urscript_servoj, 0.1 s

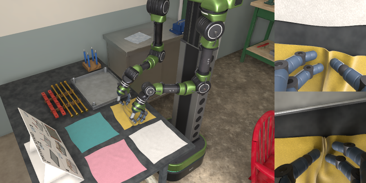R joints -22 -9 109 -18 -65 -151, 444 -105 817, -1 0 -100, -100 8 1, 13, tips 0 -8 146, 12 29 146, -12 15 147. L joints -22 -7 107 -12 -62 -161, 459 93 817, -1 0 -100, 100 -7 -1, 16, tips 0 25 145, 12 -14 145, -12 0 145. Torso joints 654. Base. Camera 1122 1022 1918, -46 -65 -61, -82 58 0
servoj([-0.3874, -0.1650, 1.9095, -0.3163, -1.1325, -2.6342]) # right
rq_move(228) # right
set_thumb([0.000, -0.008, 0.146]) # right
set_index([0.012, 0.029, 0.146]) # right
set_middle([-0.012, 0.015, 0.147]) # right
servoj([-0.3755, -0.1270, 1.8717, -0.2130, -1.0894, -2.8016]) # left
rq_move(224) # left
set_thumb([0.000, 0.025, 0.145]) # left
set_index([0.012, -0.014, 0.145]) # left
set_middle([-0.012, 0.000, 0.145]) # left
set_torso([0.654])
set_base([0.000, 0.000, 0.0000])

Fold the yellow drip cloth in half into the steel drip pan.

servoj([-0.3878, -0.1657, 1.9029, -0.3188, -1.1280, -2.6319]) # right
rq_move(239) # right
set_thumb([0.000, -0.004, 0.146]) # right
set_index([0.012, 0.029, 0.147]) # right
set_middle([-0.012, 0.014, 0.147]) # right
servoj([-0.3759, -0.1265, 1.8664, -0.2125, -1.0924, -2.8014]) # left
rq_move(255) # left
set_thumb([0.000, 0.001, 0.136]) # left
set_index([0.012, 0.003, 0.138]) # left
set_middle([-0.012, 0.016, 0.137]) # left
